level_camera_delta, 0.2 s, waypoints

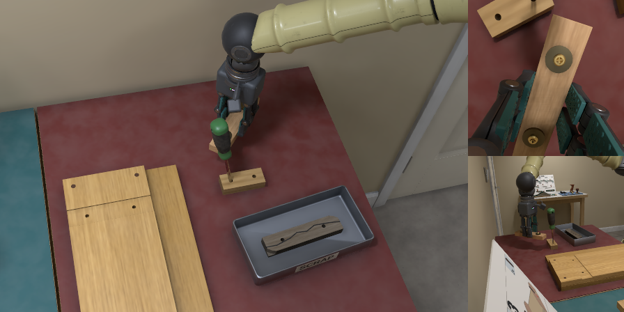R 85 1010 793, 0 100 0, -89 0 45, 36. Base. Camera 1099, 7 82 57, 100 -8 0

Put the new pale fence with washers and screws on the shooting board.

R450499492500513501492 B500500500
